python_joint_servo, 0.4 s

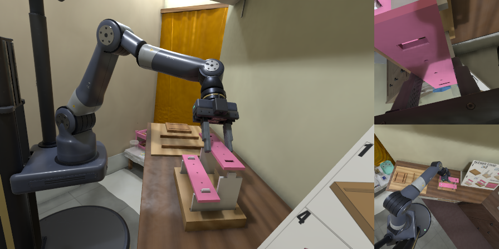R joints 45 36 61 -40 66 73, 385 -507 139, -20 -63 -75, 96 -28 -1, 44. Torso joints 362. Base. Camera 119 -808 301, 47 83 -28, 88 -46 13
arm.servo_j([0.783, 0.627, 1.073, -0.695, 1.157, 1.269])
arm.gripper.move(0.044)
torso.move(0.362)
base.move(0.000, 0.000, 0.000)

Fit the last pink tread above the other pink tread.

arm.servo_j([0.789, 0.662, 1.066, -0.704, 1.128, 1.283])
arm.gripper.move(0.034)
